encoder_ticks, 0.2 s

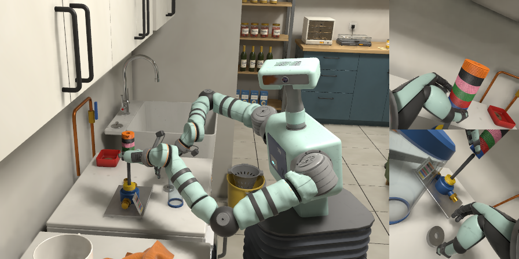R joints 82 76 -73 132 77 -90 113, 481 -206 65, 0 0 -100, 100 -8 0, 61, tips 12 3 105, 20 76 105, 5 76 105. L joints 70 15 -31 85 47 -61 109, 635 -118 197, 14 -90 -40, -99 -15 0, 25, tips 12 -13 104, 12 -63 105, 5 -38 52. Torso joints 196. Base. Camera 642 1286 832, -16 -92 -36, -99 16 2
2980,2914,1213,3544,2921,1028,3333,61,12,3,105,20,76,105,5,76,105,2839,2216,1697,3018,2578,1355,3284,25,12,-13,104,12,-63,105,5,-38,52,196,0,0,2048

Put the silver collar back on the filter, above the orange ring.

2980,2914,1213,3545,2921,1029,3333,61,12,4,105,20,76,105,5,75,105,2834,2215,1695,3016,2573,1362,3280,10,14,-31,101,15,-44,101,5,-38,52,196,0,0,2048
